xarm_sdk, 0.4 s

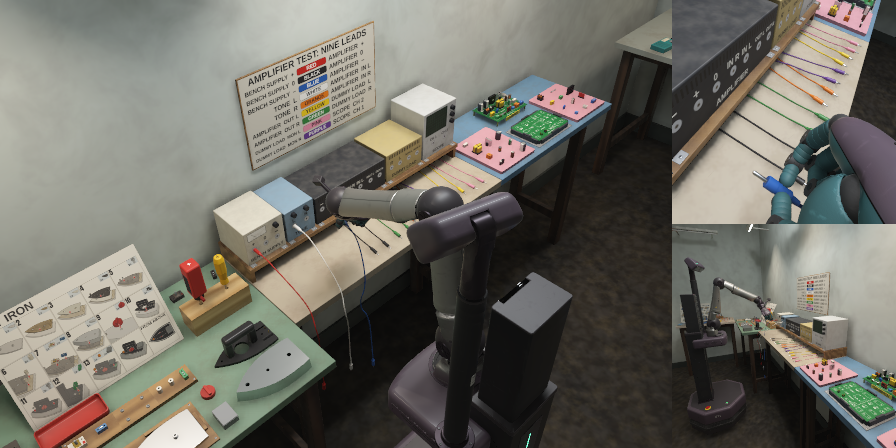R 569 -92 956, 37 9 -92, 8 -99 -7, 0, tips 18 35 107, 19 55 108, 7 45 63, -10 43 56, -22 42 51. Base. Camera -466 764 2113, 59 -47 -65, -66 -75 -6
arm.set_servo_cartesian([568.5, -92.2, 956.4, -175.7, -22.1, 3.1])
arm.set_gripper_position(0)
arm.move_thumb(18.1, 35.0, 106.7)
arm.move_index(19.2, 55.2, 107.9)
arm.move_middle(6.7, 44.7, 63.0)
arm.move_ring(-9.8, 43.0, 55.9)
arm.move_little(-21.8, 42.0, 51.0)
base.move(0.0, 0.0, 0.0)

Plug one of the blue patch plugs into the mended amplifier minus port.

arm.set_servo_cartesian([628.6, -117.8, 906.6, -175.8, -23.9, -1.7])
arm.move_thumb(18.1, 38.4, 104.6)
arm.move_index(19.4, 51.7, 106.0)
arm.move_middle(6.7, 44.7, 64.5)
arm.move_ring(-9.8, 42.5, 57.4)
arm.move_little(-21.8, 41.0, 52.0)
